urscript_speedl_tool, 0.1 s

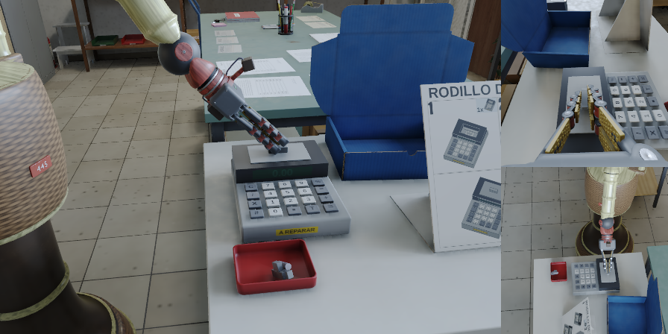R 48 379 822, 69 72 7, 11 -1 -99, 13. Camera 489, -1 48 88, 100 2 0

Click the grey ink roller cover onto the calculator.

speedl(in_tool([0.000, 0.000, 0.000, 0.00, 0.00, 0.00]), a=5)
rq_move(193)
